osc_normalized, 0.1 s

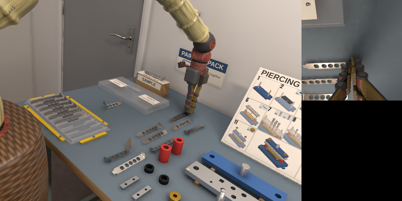R 786 -105 30, 0 -1 -100, 100 0 0, 0. Base. Camera -69 -593 485, 70 57 -42, 68 -72 16

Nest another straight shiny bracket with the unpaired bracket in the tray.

[-0.001, 0.000, 0.023, 0.000, 0.000, 0.000, 1.00, 0.000, 0.000, 0.000]
